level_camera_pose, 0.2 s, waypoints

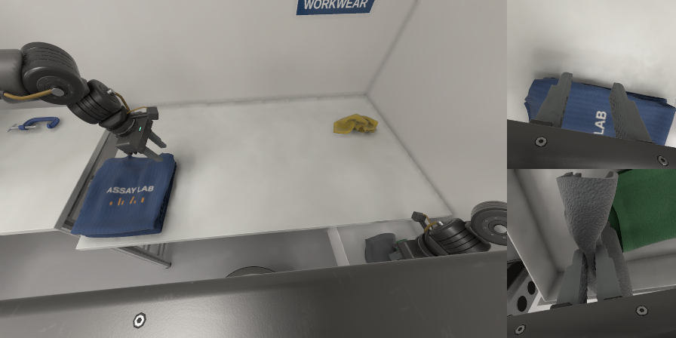R 464 655 111, -6 100 -1, 99 6 9, 10. L -298 451 382, 25 96 13, 0 14 -99, 41. Base. Head -5 55. Camera 1453, 0 82 57, 100 0 0
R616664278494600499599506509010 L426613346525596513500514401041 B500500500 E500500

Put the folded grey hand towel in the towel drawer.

R620667278491600499599509509005 L425613346 E501500
